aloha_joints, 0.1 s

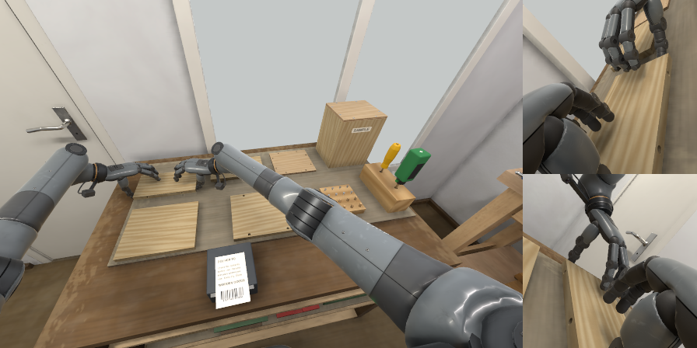R joints 65 0 -38 35 100 -39 -66, 688 198 50, 16 50 -85, 26 81 52, 64, tips 16 5 124, 27 85 125, 6 85 125, -16 85 121. L joints 46 51 -28 51 106 -64 -67, 698 363 42, 16 -20 -97, -58 77 -26, 89, tips 16 8 122, 28 -97 125, 6 -98 124, -17 -97 121. Torso joints 635. Base. Head -8 43. Camera 132 -11 576, 73 -10 -68, -14 -99 0
[0.805, 0.883, -0.485, 0.884, 1.849, -1.111, -1.171, 0.92, 0.016, 0.008, 0.122, 0.028, -0.097, 0.125, 0.006, -0.098, 0.124, -0.017, -0.097, 0.121, 1.139, -0.005, -0.658, 0.617, 1.737, -0.689, -1.155, 0.66, 0.016, 0.005, 0.124, 0.027, 0.085, 0.125, 0.006, 0.085, 0.125, -0.016, 0.085, 0.121, 0.635, 0.000, 0.000, 0.000, -0.137, 0.749]

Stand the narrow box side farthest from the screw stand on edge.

[0.804, 0.911, -0.480, 0.940, 1.848, -1.115, -1.121, 0.76, 0.019, -0.001, 0.124, 0.028, -0.097, 0.124, 0.006, -0.098, 0.124, -0.018, -0.097, 0.121, 1.113, 0.040, -0.694, 0.735, 1.704, -0.670, -1.057, 0.51, 0.018, 0.012, 0.124, 0.027, 0.085, 0.125, 0.006, 0.085, 0.125, -0.016, 0.085, 0.121, 0.636, 0.000, 0.000, 0.001, -0.137, 0.748]
